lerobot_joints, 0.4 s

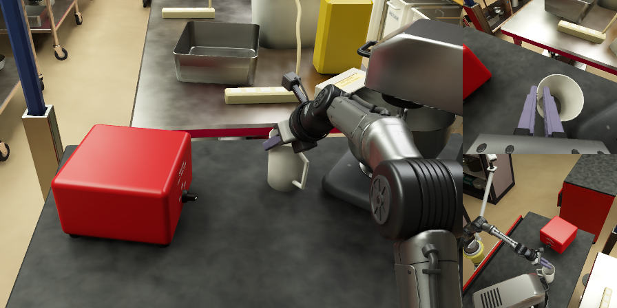R joints 8 31 6 70 29 34 139, 673 -31 107, 69 18 -71, 25 -97 0, 11. Camera -65 215 604, 81 -18 -56, -20 -98 2
{"j1.pos": 8.2, "j2.pos": 30.5, "j3.pos": 6.1, "j4.pos": 69.8, "j5.pos": 29.0, "j6.pos": 34.2, "j7.pos": 139.1, "grip.pos": 14}

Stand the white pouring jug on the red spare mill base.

{"j1.pos": 8.2, "j2.pos": 30.5, "j3.pos": 6.1, "j4.pos": 69.8, "j5.pos": 28.8, "j6.pos": 34.4, "j7.pos": 139.2, "grip.pos": 10}
